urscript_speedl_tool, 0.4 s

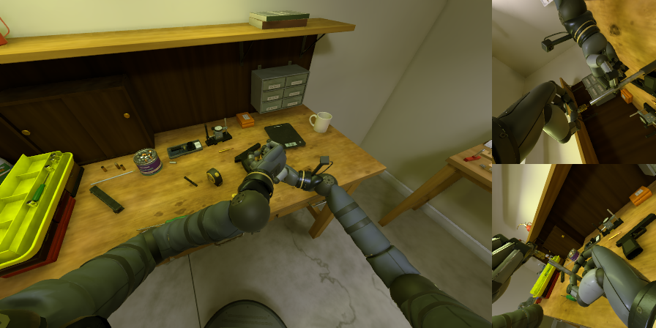R 31 428 365, -94 0 -35, -35 0 94, 0, tips 18 36 107, 19 55 108, 7 45 63, -10 43 56, -22 41 51. L 37 326 371, -35 14 93, -94 -1 -35, 0, tips 17 -37 106, 19 -51 108, 7 -45 63, -11 -43 56, -22 -41 51. Head 3 46. Camera 614, 0 72 69, 100 0 0

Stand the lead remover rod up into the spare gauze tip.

speedl(in_tool([0.000, 0.000, 0.000, 0.00, 0.00, 0.00]), a=5) # right
rq_move(254) # right
set_thumb([0.000, 0.000, 0.000]) # right
set_index([0.000, 0.000, 0.000]) # right
set_middle([0.000, 0.000, 0.000]) # right
set_ring([0.000, 0.000, 0.000]) # right
set_little([0.000, 0.000, 0.000]) # right
speedl(in_tool([0.004, 0.000, 0.000, 0.00, 0.00, 0.00]), a=5) # left
rq_move(255) # left
set_thumb([0.000, 0.000, 0.000]) # left
set_index([0.000, 0.000, 0.000]) # left
set_middle([0.000, 0.000, 0.000]) # left
set_ring([0.000, 0.000, 0.000]) # left
set_little([0.000, 0.000, 0.000]) # left
set_head([0.00, 0.00])
